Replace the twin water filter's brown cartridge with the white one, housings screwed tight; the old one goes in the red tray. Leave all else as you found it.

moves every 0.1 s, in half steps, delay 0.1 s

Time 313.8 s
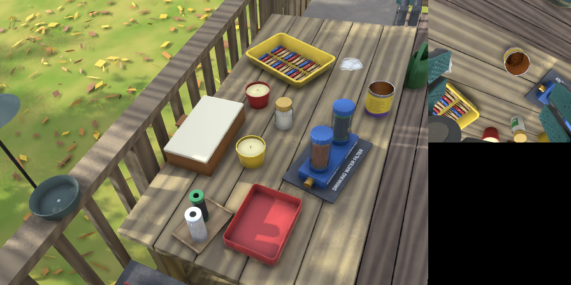C546 R616644494499600500468499405112e678537404

hold
B501500504
B504500516
B508500531
R495500497 B512500546
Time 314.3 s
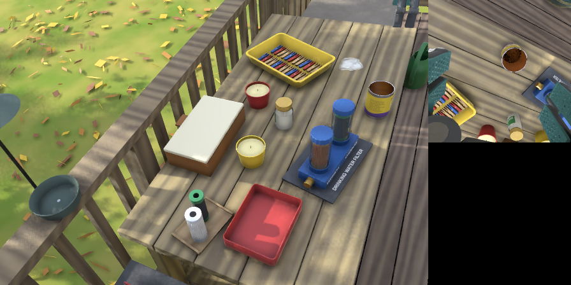C546 R611644491499600500471499404112e676537403

R495500497 B515501558
R497500496 B517501566
R497500496 B518501570
B519501571
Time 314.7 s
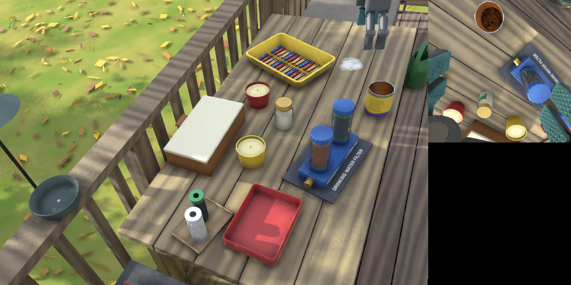C546 R581644468499600500488499401112e663537394

B518501570
B516501563
B514501554
B511501540
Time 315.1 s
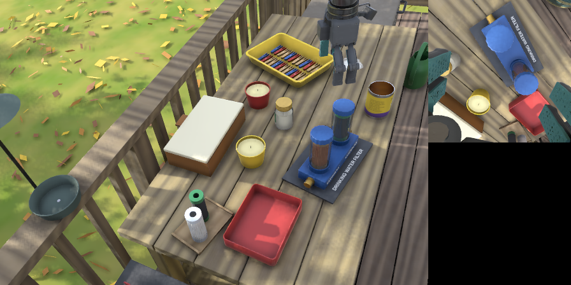C546 R554644438500600500508500400112e649537381

R502500502 B507500525
R503498504
R505498505
R503498504
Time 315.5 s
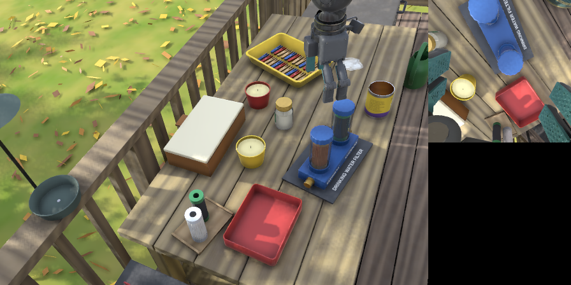C546 R547644427500600500514500401112e644537374

hold
hold
hold
R500500500500504500478
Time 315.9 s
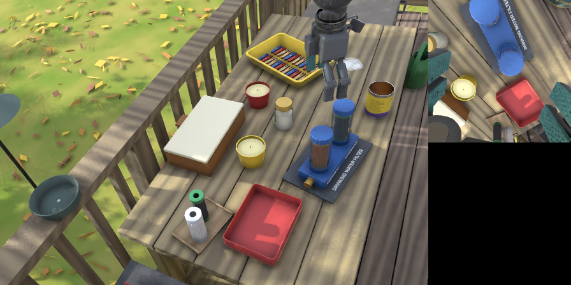C546 R547644428500600499514500401112e644537375

R500504498500520500500
R499510496502540500500e490510481
R501514494502562500500e493506493
R501516494500578500500e494502501
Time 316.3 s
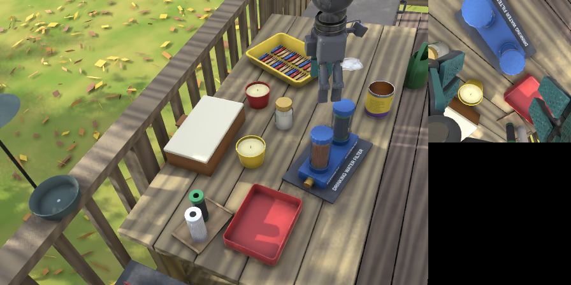C546 R547645427500600500493500400090e643538373

R499520492500586500500e493502503
R498524490500588500500e493502503
R500528490500588500500e489504498
R500530492500588500500e489508494
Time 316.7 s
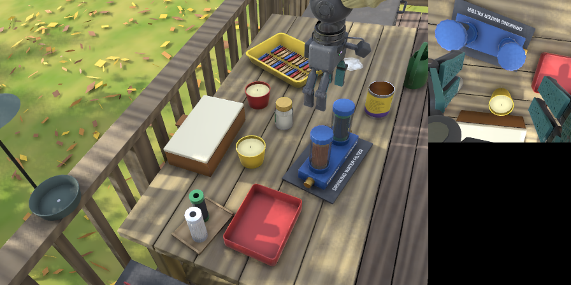C546 R547650426500600500434500424090e641538373

R498532490500586500500e487508496
R498532488500588502500e488504500
R498532488502588502500e488502502
R500532488500586500500e488506502
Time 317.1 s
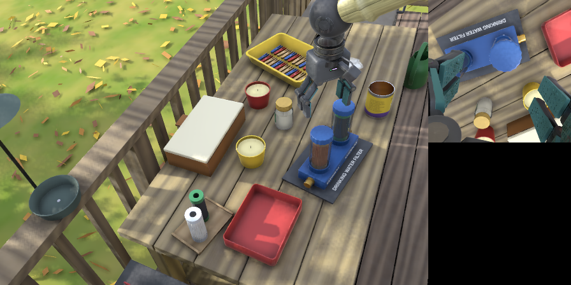C546 R547657424500600500402500480090e638540372

R498532490500586500500e488506502
R499528492500588500500e487506498
R500524492500588502500e489506494
R499522492500586502500e491506498
